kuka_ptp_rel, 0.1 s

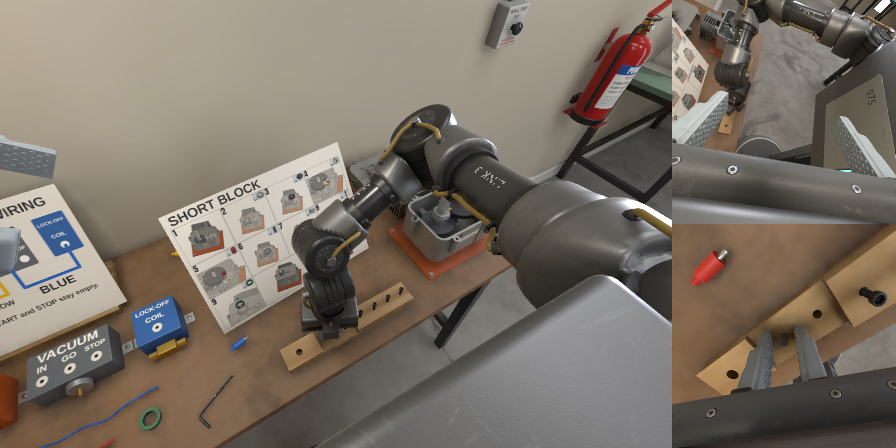R joints 75 20 -120 110 -60 -25 20, 375 -156 31, 0 1 -100, -38 -93 -1, 24. L joints 96 39 -38 132 -65 34 -47, 332 69 604, -13 -81 -56, -97 -3 26, 110. Torso joints 853. Base. Camera 118 -36 744, 57 -30 -77, -47 -88 0

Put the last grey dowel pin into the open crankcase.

R: PTP_REL {A1 -0.03, A2 0.12, A3 0.06, A4 -0.17, A5 0.15, A6 0.22, A7 -0.28}
R: GRIP(0.0)
